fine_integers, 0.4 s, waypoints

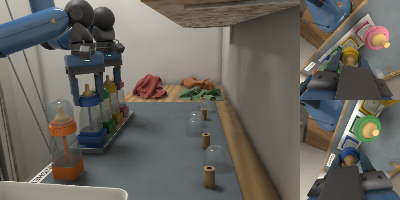R 407 -126 149, 0 0 -100, 79 61 0, 56. L 407 42 148, 0 0 -100, 79 61 0, 55. Base. Camera 700 -764 306, -18 95 -24, 98 17 -5
40664,-12614,14877,-13806,-28211,-6,5551,40667,4231,14820,-13771,-28201,55,5492,0,0,0

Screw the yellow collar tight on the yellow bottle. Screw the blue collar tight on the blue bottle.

40667,-12623,14736,-23141,-21238,-10,5161,40682,4228,14679,-23163,-21159,33,5247,7,-7,-3
